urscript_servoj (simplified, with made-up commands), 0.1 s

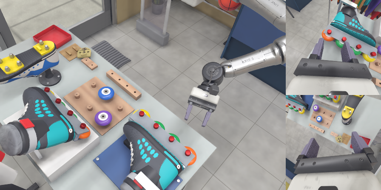R joints 68 50 -38 127 -104 88 33, 485 -192 391, 54 43 -72, 56 -82 -7, 94. L joints 86 82 -113 118 2 -52 -80, 511 494 155, 84 30 -46, 34 -94 0, 52. Torso joints 381. Camera 988 645 865, -47 -39 -79, -69 72 6
right: servoj([1.1882, 0.8674, -0.6662, 2.2085, -1.8102, 1.5375, 0.5812])
right: rq_move(0)
left: servoj([1.4927, 1.4335, -1.9792, 2.0511, 0.0421, -0.9148, -1.3894])
left: rq_move(115)
set_torso([0.381])

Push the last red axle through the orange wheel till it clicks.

right: servoj([1.1890, 0.8666, -0.6669, 2.2077, -1.8111, 1.5382, 0.5810])
left: servoj([1.5458, 1.4889, -1.9544, 2.1605, 0.2606, -0.9615, -1.5599])
left: rq_move(38)
